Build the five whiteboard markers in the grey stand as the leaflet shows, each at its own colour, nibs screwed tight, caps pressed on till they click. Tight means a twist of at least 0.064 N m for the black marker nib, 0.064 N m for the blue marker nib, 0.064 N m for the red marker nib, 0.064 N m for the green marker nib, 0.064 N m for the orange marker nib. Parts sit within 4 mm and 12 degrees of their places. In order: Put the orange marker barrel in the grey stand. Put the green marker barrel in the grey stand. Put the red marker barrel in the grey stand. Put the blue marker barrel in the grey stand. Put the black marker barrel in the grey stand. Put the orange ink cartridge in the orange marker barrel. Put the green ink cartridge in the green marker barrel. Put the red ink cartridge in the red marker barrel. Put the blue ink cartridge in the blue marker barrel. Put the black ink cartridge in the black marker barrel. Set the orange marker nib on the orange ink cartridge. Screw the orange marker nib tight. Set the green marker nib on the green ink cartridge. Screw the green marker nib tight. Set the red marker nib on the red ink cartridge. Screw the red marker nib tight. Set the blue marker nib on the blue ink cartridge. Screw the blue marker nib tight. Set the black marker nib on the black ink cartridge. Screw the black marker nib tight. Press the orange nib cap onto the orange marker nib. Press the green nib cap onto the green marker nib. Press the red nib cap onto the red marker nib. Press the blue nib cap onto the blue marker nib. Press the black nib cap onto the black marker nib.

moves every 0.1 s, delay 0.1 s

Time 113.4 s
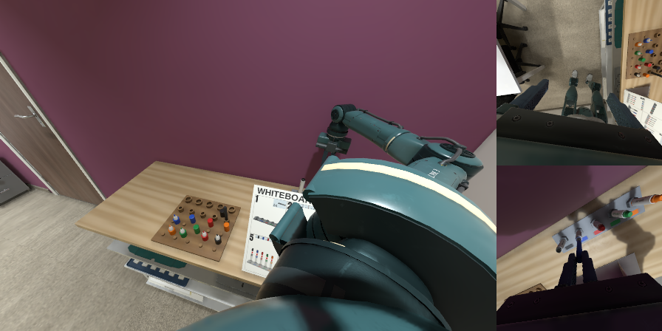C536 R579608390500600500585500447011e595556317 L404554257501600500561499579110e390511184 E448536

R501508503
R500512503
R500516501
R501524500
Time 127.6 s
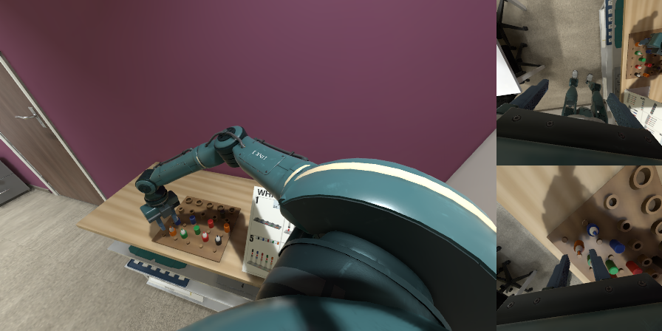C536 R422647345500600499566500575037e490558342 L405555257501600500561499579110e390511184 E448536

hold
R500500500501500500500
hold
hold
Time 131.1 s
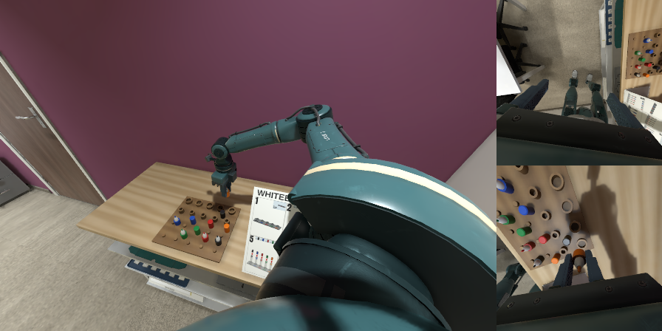C536 R478632374499600500539500592023e545547352 L404556257501600500561499579110e390512184 E448536

R563495518500491499500e548503482
R564495514500490499500
R564495511500490500500
R565495507500490500500
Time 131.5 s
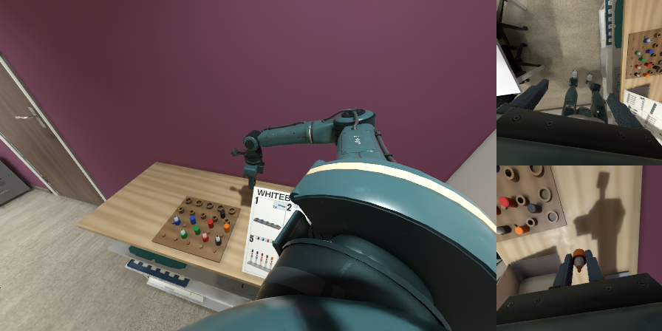C536 R506629382500600500525500597023e566548344 L404556257501600500561499579110e390511184 E448536

R565495504500490500500e540509468
R565496500500490499500e538510466
R564496497500491499500e533510466
R565495495500491499500e531507463
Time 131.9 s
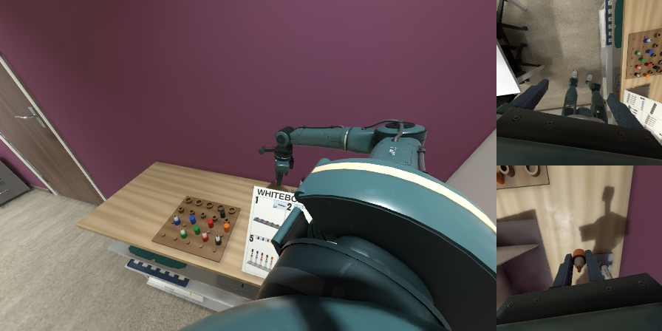C536 R534626384499600500510500599023e584551331 L404555257501600500561499579110e390511184 E448536

R565495495500490500500e526506465
R565495494500490500500e522505466
R565495494500491500500
R565495495501491499500
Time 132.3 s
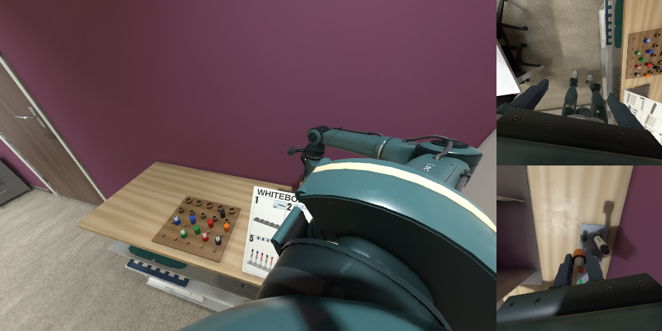C536 R559624382499600500498500600023e596554316 L404555257501600500561499579110e390511184 E448536

R565495495501490499500
R564495494500490499500e508501481
R564495494500490500500e505504488
R565496495500491500500
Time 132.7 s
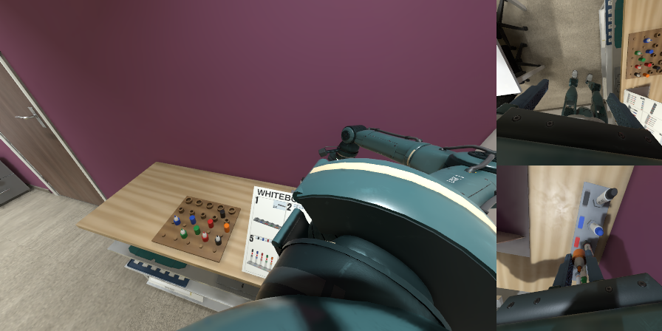C536 R591622379500600500482500598023e601554306 L404555257501600500561499579110e390511184 E448536

R565497495501491499500
R563499495501491499500
R557502495500491499500
R537509497500494499500
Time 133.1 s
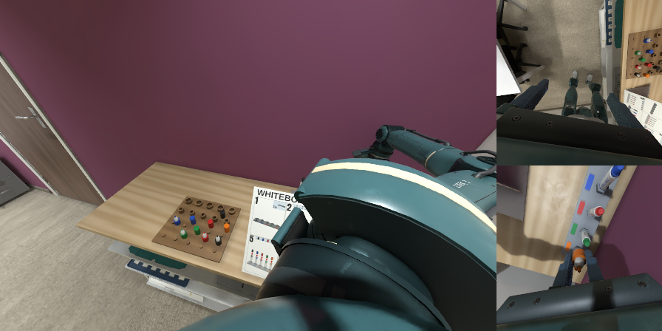C536 R615621377499600500470500596023e601555305 L404556257501600500561499579110e389511184 E448536

R517513499500497499500
R506509501
R501504501
hold
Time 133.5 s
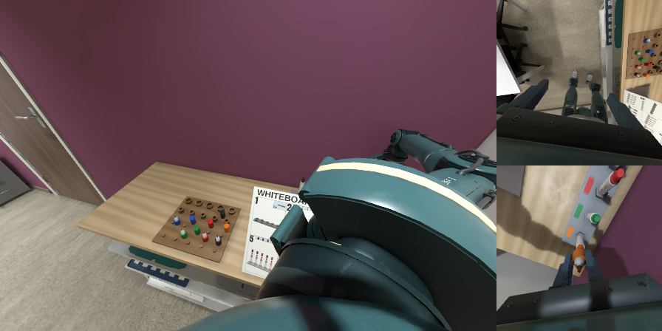C536 R629625376500600500463500593023e599557308 L404556257501600500561499579110e389511184 E448536

hold
hold
R499504502500499500500
R498509503500498500500
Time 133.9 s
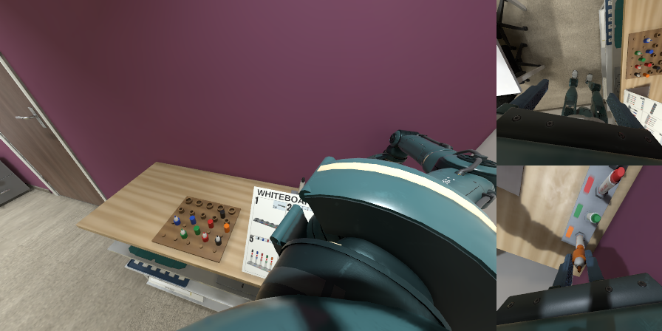C536 R629625376500600500463500593023e599557309 L404556257501600500561499579110e390511184 E448536

R498512502
R500512501
R500510500
R500508500500503500500
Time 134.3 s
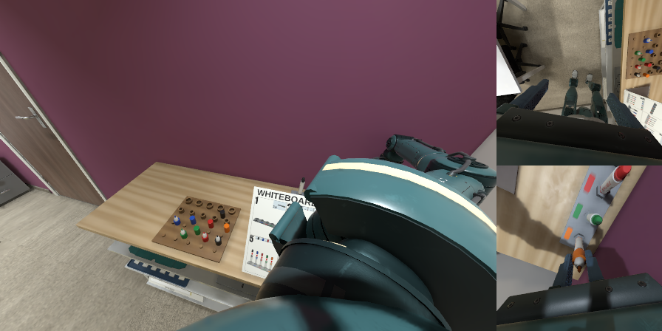C536 R629630377500600500462500592023e598559310 L404556257501600500561499579110e390511184 E448536

R500505500500522500500
R500503500500543500500
R500503500500552500500
R500503500500554501500
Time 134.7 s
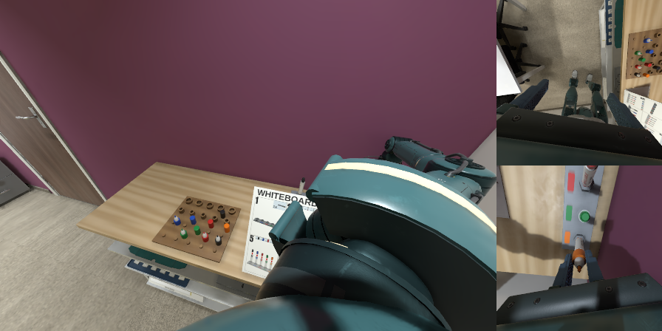C536 R629631377500600500503500600024e598560311 L405556257501600500561499579110e390511184 E448536

R500503500500554501500
R500503500499555501500
R500503500499555501500
R500503500499554501500
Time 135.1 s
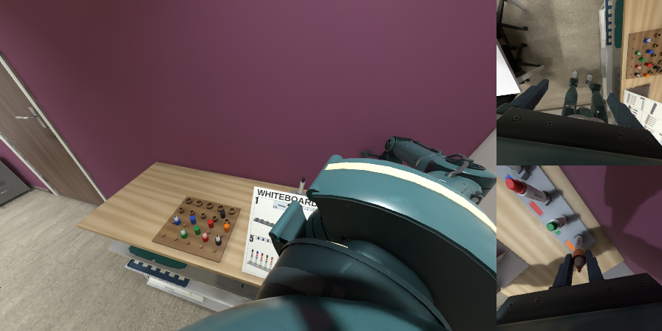C536 R629631377500600500574500567024e598560310 L405556257501600500561499579110e390511184 E448536

R500503500500554501500
R500503500500554501500
R500503500499554501500
R500503500499555501500
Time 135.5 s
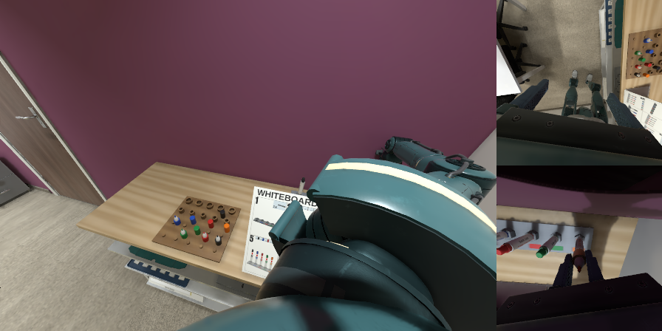C536 R629631377501600501600499504023e598560310 L405556257501600500561499579110e390511184 E448536

R500503500500555501500
R499503499500554501500
R499503500500554501500
R500503500500554501500
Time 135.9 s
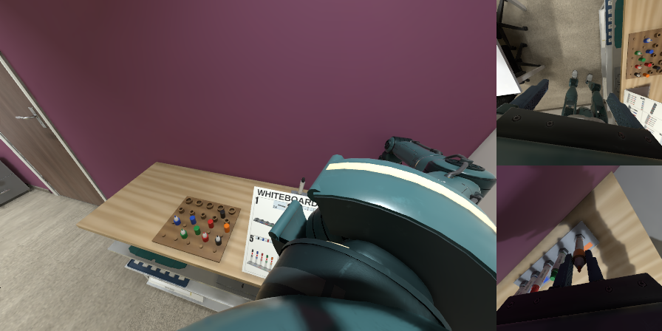C536 R629631377501600500565499424024e598561311 L405556257501600500561499579110e390511184 E448536

R500503500500554502500
R499503500500555501500
R499503500500555501500e501498500
R499503500500551501500
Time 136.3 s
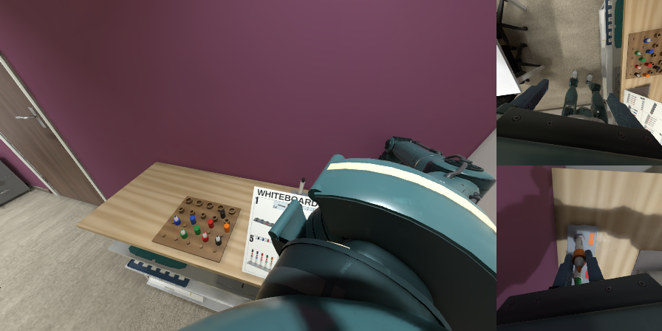C536 R629631377501600500489500401024e597561311 L404556257501600500561499579110e390511184 E448536

R500503500500532501500
hold
hold
hold
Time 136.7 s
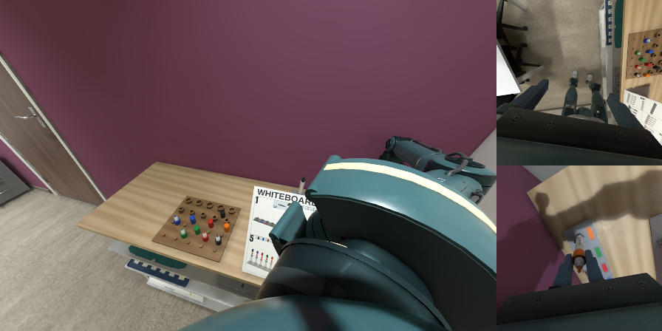C536 R629631377501600500453500412024e598560311 L404555257501600500561499579110e390511184 E448536

R499503500500501501510
hold
hold
R500499500
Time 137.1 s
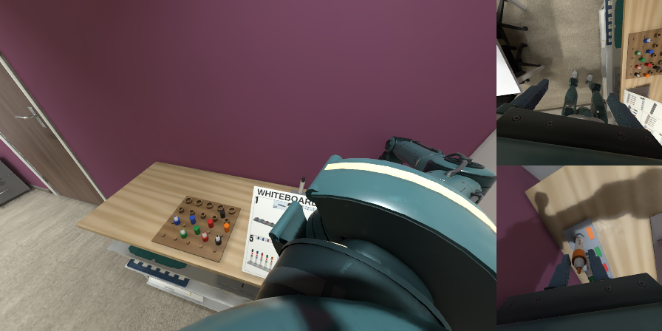C536 R629632377500600500453500412034e597560310 L404555257501600500561499579110e390511184 E448536

R500499500500488500500
R500500500501466500500
R500500500501451500500
R500500500500447499500
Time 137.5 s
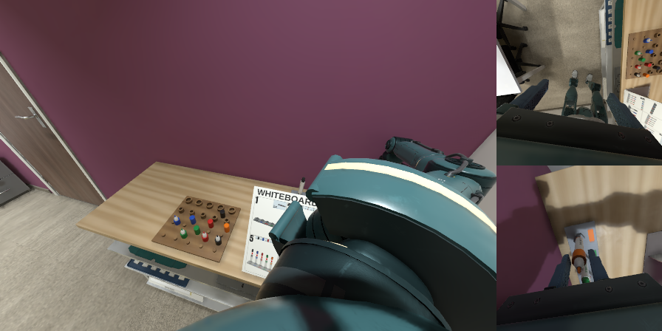C536 R629631377500600500474500403034e598560310 L404555257501600500561499579110e390511184 E448536

R500500501500447499500
R500500501500446500500
R500499500500446500500
R500499500501447500500
